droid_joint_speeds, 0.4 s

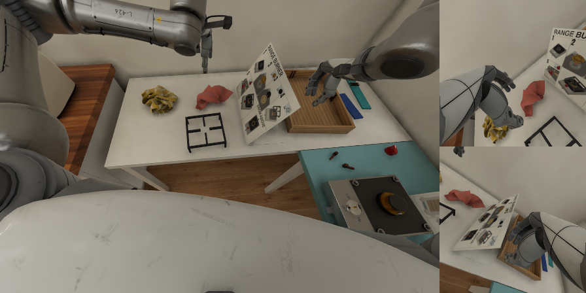R joints 69 78 -52 126 -110 75 -123, 520 -216 325, 0 0 -100, 99 17 0, 27, tips 15 29 134, 25 72 135, 7 73 135, -11 44 71. L joints 86 60 -80 125 56 -82 96, 640 153 325, 0 -1 -100, -99 -16 0, 69, tips 12 -8 134, 26 -93 135, 7 -94 136, -11 -43 71. Torso joints 784. Base. Head 10 62. Camera 119 12 664, 46 8 -88, 18 -98 0

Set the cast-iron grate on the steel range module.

[0.00, 0.00, 0.00, -0.01, 0.00, 0.00, 0.00, 0.73, 0.000, 0.000, 0.000, 0.000, 0.000, 0.000, 0.000, 0.000, 0.000, 0.000, 0.000, 0.000, 0.00, 0.00, 0.00, -0.01, 0.00, 0.00, 0.00, 0.33, 0.000, 0.000, 0.000, 0.000, 0.000, 0.000, 0.000, 0.000, 0.000, 0.000, 0.000, 0.000, 0.000, -0.057, 0.022, 0.317, 0.00, 0.00]
